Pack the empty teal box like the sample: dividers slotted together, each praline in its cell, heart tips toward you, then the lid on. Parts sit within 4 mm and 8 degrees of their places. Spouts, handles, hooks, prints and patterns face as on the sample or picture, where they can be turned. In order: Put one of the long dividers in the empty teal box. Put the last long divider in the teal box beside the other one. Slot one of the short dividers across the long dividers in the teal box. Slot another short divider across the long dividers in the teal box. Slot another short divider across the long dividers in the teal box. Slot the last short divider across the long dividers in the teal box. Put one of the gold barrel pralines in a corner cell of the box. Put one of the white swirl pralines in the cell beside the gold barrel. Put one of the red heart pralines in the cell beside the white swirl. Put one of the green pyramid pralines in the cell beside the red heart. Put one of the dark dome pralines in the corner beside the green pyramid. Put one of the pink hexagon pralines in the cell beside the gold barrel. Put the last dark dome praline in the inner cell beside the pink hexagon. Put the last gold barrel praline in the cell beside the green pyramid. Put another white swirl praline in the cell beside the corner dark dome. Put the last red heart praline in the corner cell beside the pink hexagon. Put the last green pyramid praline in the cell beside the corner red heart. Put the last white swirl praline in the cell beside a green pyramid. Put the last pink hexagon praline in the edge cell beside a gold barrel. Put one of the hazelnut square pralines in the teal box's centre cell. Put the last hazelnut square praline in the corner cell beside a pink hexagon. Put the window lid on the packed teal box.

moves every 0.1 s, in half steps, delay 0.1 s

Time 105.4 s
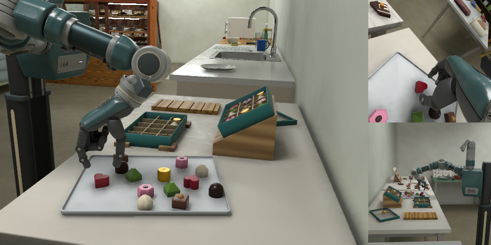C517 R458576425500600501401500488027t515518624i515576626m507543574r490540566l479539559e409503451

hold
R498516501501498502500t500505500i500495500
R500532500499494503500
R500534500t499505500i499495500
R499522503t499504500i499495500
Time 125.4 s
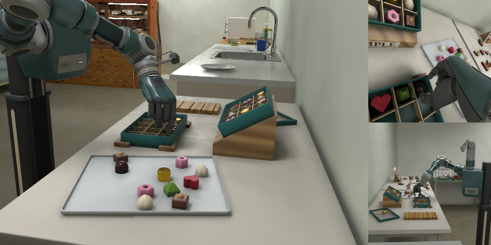C517 R487575487499600500556500417023t516520625i515573626m507543570r490541562l478540557e416494457

R494472421500486500500t499500500m500500503r500500502
R490480404500484500500r500500502e422506464
R493486397500484500500m500500501l501499501e417524461
R494490395500484500500r500499501e424540463
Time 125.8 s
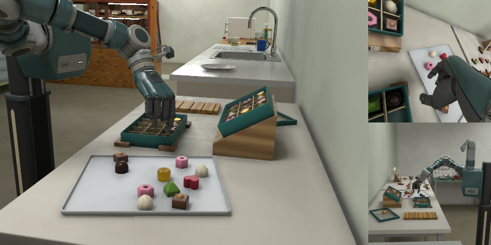C517 R485570470499600500564501423024t515520625i515574626m506543574r490541565l478540559e403493451

R494494395500482500500
R491498394499482498500
R492500396499482498500
R492502396497484499500
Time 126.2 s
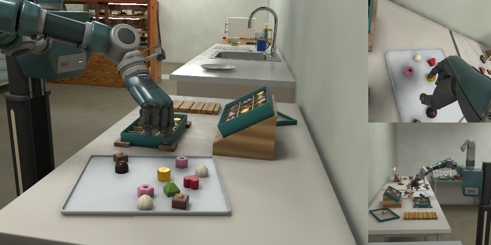C517 R484570447499600501573501432024t515520625i515574626m506543574r490540566l479539559e389500445

R492504396497484499500
R491510398500482500500
R491514406500484500500
R493516416497486499500e499512498
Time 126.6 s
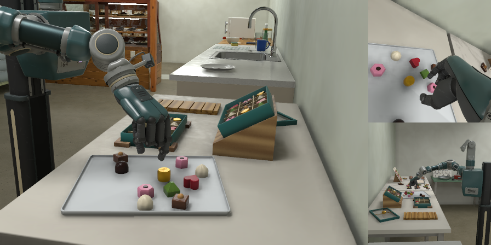C517 R483571425499600501581501441024t515520625i515574626m506543574r490540566l479539559e382505443

R495520441497490499500
R497520466499494498500
R497514488
hold
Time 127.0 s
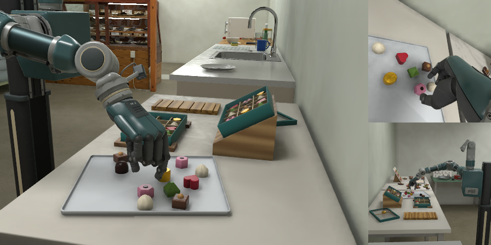C517 R482575414499600501584501446024t515520625i515574626m506543574r490540566l479539559e382507443

hold
R499498503
R499502503t500503500i500495500
R498518504t500505500i500493500
R495532503t500505500i500493500
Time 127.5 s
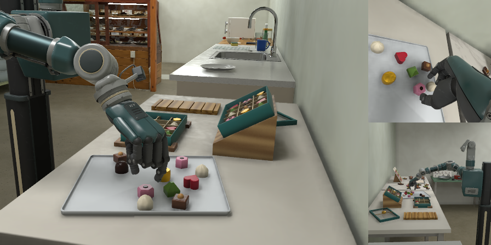C517 R482576414500600500584500446023t515520625i515573626m506543574r490540566l479539559e382508443

R497532502t500505500i500493500
R498520501498500501500t500505500i500493500
R499510503t500505500i500493500
Rt500505500i501492500
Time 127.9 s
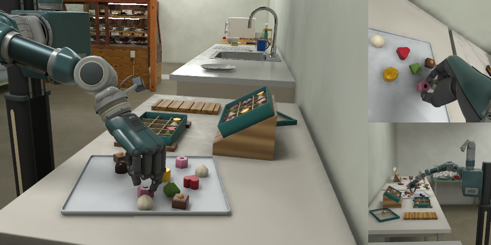C517 R482581413500600500584500446013t515526625i515565626m506543574r490540566l479539559e383510442

Rt501503499i501494498
Rt501505498m500500497r500500498l500500498
Rr500500497
Rt500505499m500500497r500500497l500500497
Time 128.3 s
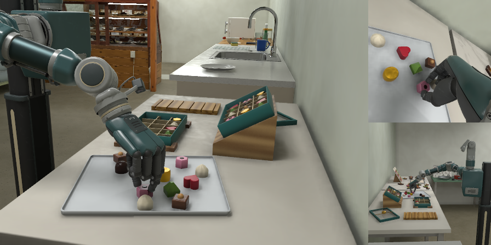C517 R482582413499600500584500446010t515527625i516560626m506544574r490540565l479539559e383510442

Rm500500497r500501498
R498498504
R498486504
R498472508m500500499r500500499l501501499
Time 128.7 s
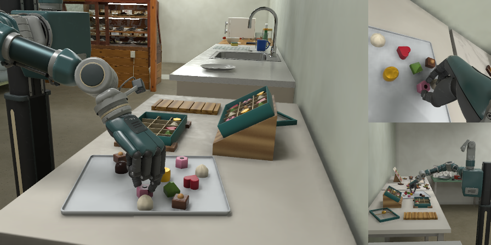C517 R482582413499600500584501446010t515527624i516561626m506544570r490541562l478539556e383510442

R501460531
R501458557500502500500i500497499m500500499
R503462586t500501500i500498500e488492500
R503470605500504500500t500502501i500499501m500500506r500499505l500499504e496496500
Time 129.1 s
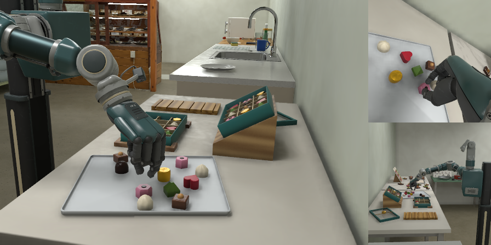C517 R482576419499600500584500446004t515531624i516556624m506544569r490541561l479540555e381507442

R502478613t500503501
R503482615500504500500t500504501i500498501
R503486615501504502500t500505500i500496500
R504492590t500506500i501495500l500500501
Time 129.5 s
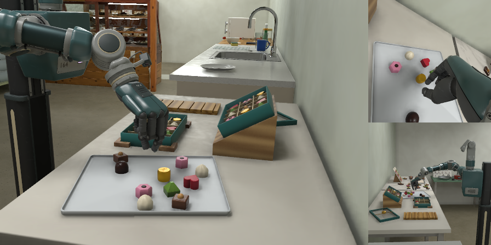C517 R482571440500600500582500443000t515534625i516555626m506544574r490540566l479539559e381506443

R502496547t500506500
Rt499506500i500498500
Rt500505498i500494498m500500499r500500499l500500499
R499498503i500495498
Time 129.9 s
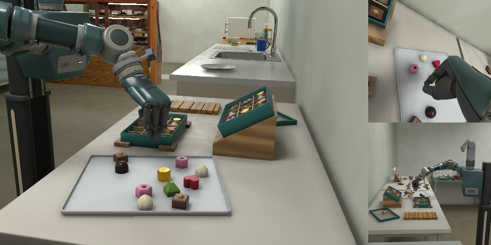C517 R483570452499600500582501443000t515540625i517552626m506544574r490540566l478539560e384504443

Rt500495499i499505501
Rt500485500i498520501r500500501l501500500
Rt500480500i498525501m500500501l501500501
R497492502t500484500i499523500
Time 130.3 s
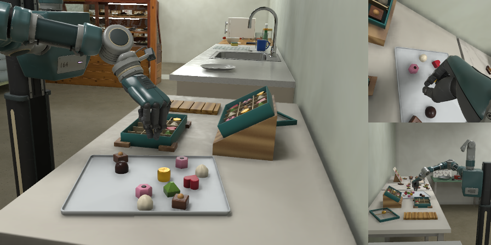C517 R483570452499600500582501443000t515536625i517551626m506544574r490540565l478539559e385504443

R497480502i500510499
R498468494
R499462469
R499466439500498500500
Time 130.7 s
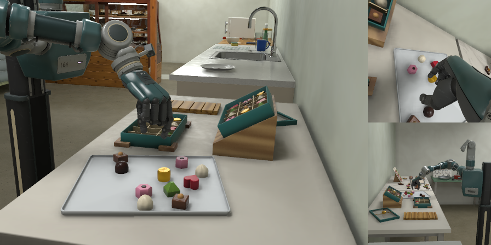C517 R483566452499600500582501443026t515518625i515575626m506544574r490540566l479539560e384504443

R496484412
R495506396499496498500
R494524392
R497534400499496498500e501516497
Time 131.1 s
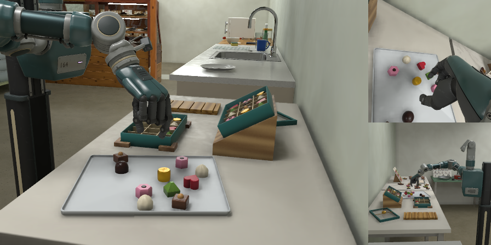C517 R482563435499600501583501444027t515518625i515575626m506544574r490540566l479539560e380505443

R497544414
R497548433
R496548460
R496536483
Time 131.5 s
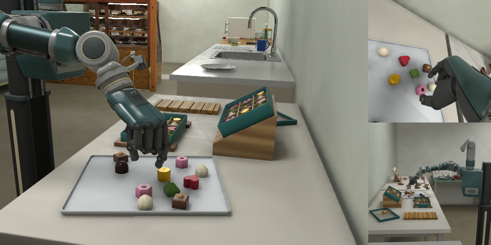C517 R482572416499600501584501446027t515518625i515575626m506544574r490540566l479539560e381509442

R499518498
hold
hold
hold
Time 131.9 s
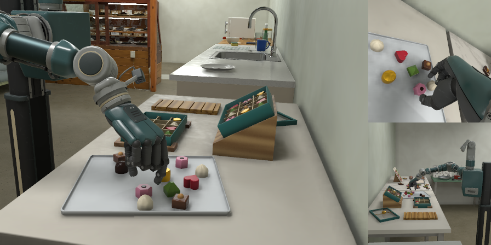C517 R482577413500600500584500446027t515518625i515575626m506544574r490540566l479539560e381511442

R498498504500496500500
R496496505500490500500
R495496503500486500500
R495498503500482500500
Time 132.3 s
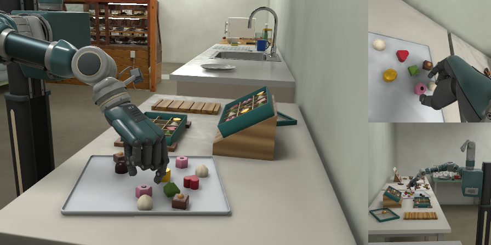C517 R481577414500600500586501449027t515518625i515575626m506544574r490540566l479539560e381511442

R498498504500482500500
R498498504500486500500
R498498504
R498498504500498500500
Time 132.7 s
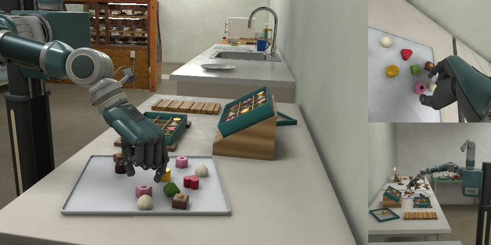C517 R481577414499600500591501459027t515518625i515575626m506544574r490540566l479539560e380512442

hold
hold
R499516503500498500500t501504500i500497500
R499532506500496500500t501506500i500495500
R498534504t500506500i500494500
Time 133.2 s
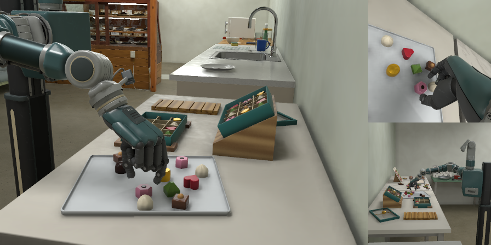C517 R481578414500600501592501460026t515519625i515575626m506544574r490540566l479539560e380512442

R499522503t500505500i500494500
R499510503t500504500i500494500
Rt500504500i500494500
Rt500505500i500494500
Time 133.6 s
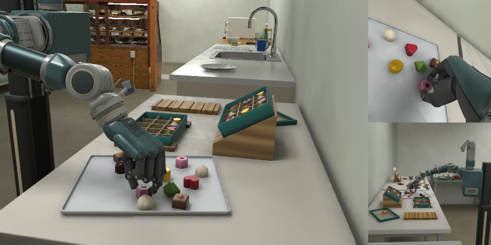C517 R481583414499600501592501461015t515525625i515568626m506544574r490540566l479539560e381514442

Rt500504499i500496499m500500499r500500499l500500499
Ri500496498m500500497r500500497l500500498
Rl500500497
Rt500504499m500500497r500500497
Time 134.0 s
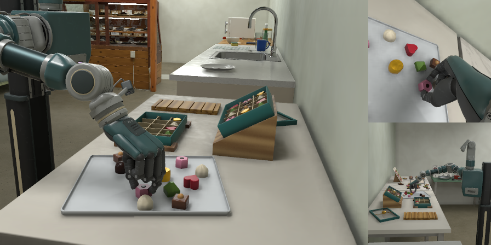C517 R481583414499600501592501461013t515526625i515565625m506544573r490540564l479539558e381514442

R498496504m500500497l500501498
R498486504
R500472507m500500498r500501498l500501499
R501460528500502500500
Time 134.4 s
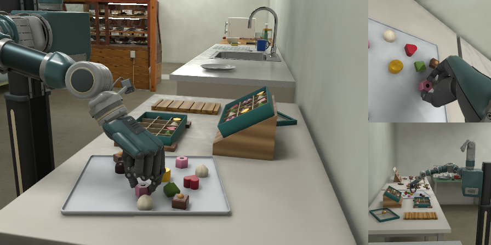C517 R481582414499600501592501461013t515526624i515565625m507544569r490540562l479540556e380514442

R501456557498504501500
R502462587500506500500e489476502
R503472605500508500500e495474503
R503480612500508500500
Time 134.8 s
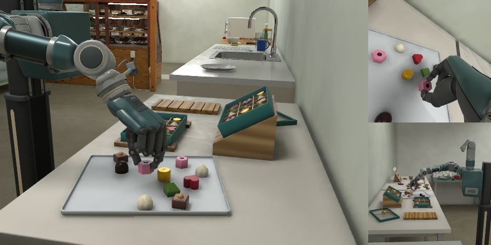C517 R481574426499600500591501458013t515526624i515565625m507544569r490541561l478540555e378511442

R504484614500508500500
R503486615501508502500
R503488615501508502500
R503490615500508500500
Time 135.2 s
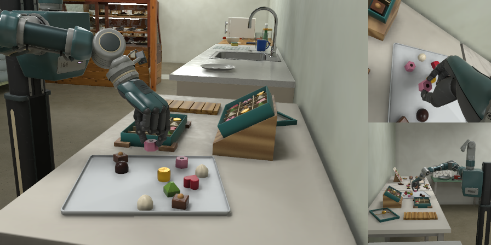C517 R482571449499600500588501453013t515526624i515565625m507544569r490541561l478540555e380507443

R504494617500510500500e549480509
R504496617500510500500e558478512
R503496615500508500500e567478519
R503496615503508501500e572482523
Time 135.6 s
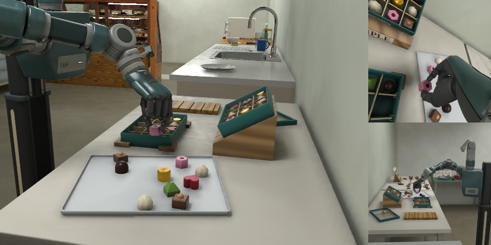C517 R483570473499600499585500447013t515526624i515565625m507544569r490541561l478540555e390503445

R504496614503508501500e578480528
R503500615500508500500
R503502615500508500500
R503504615500508500500
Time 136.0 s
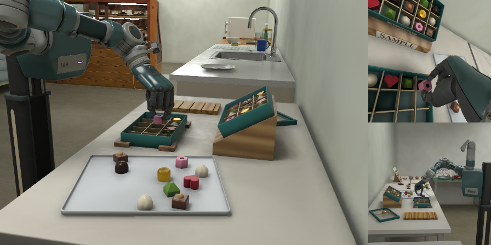C517 R483569496500600500582500442013t515526624i515565625m507544569r490541561l478540555e406499450

R503504615501508502500
R503508615501508502500
R503510612500510500500e592498576
R503516600500508500500e579500575
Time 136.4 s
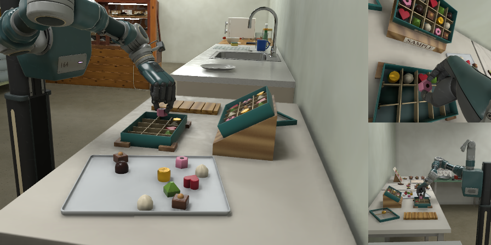C517 R484571519499600500578501437013t515526624i515565625m507544569r490541561l478540555e426497463

R502520584500506500500
R499526553
R499526524
R499518506
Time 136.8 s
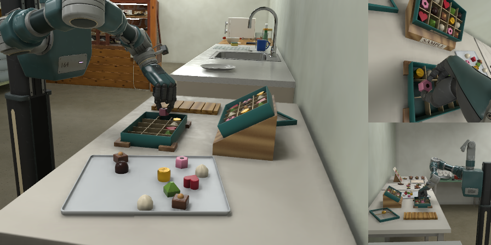C517 R485575534499600500575501434013t515526624i515565625m507544569r490541561l478540555e440499476

hold
hold
hold
R500508504i501498500
R502516506499498498500t500501500i500499500
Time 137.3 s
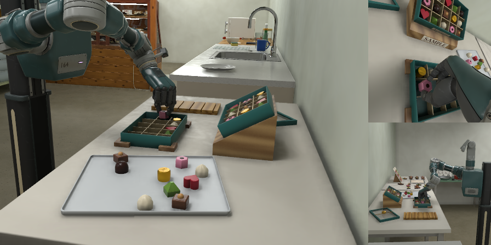C517 R485577534499600500575501434013t515526624i515565625m507544569r490541561l478540555e441500477

R500516504t500499500i500501500
Rt500498500
R499496503t500498500i500502500
R499486503t500497500i500503500
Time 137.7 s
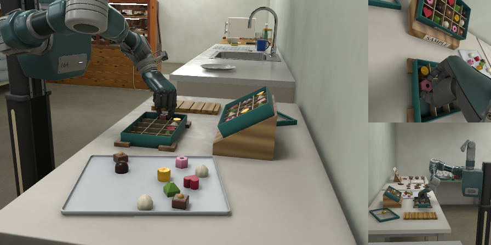C517 R485580534500600500576500435015t515525625i515567625m507544569r490541561l478540555e441502477

R498476501t500495500i500506500m500500501r500500501l500500501
R496470493t500494500i500507500m500500502r500500502l500499502
R491468468m500500504r500500503l501499503
R486470438500502500500m500500504
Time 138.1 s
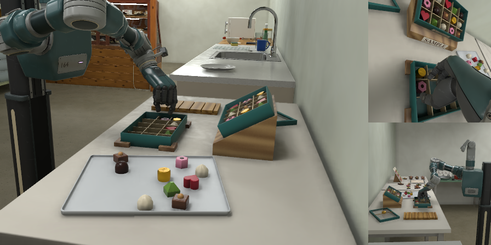C517 R485576534500600500576500435021t515521625i515571625m507544569r490541561l478540556e440499476

R480476410500504500500r500500502l500500502
R476482396500506500500m500500502r500500502
R474488390500506500500
R474492390500506500500
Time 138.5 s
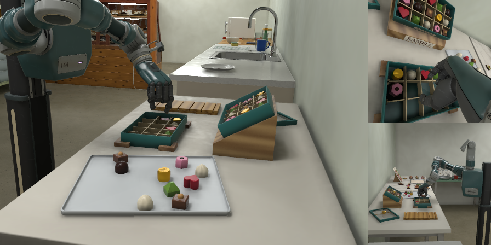C517 R481570516500600500574500433026t515518625i515575625m507544574r490540565l478539559e426497463

R474496390500506500500
R476496389498506501500e397510447
R474498390498506501500e398512456
R474500390499506498500e398518464
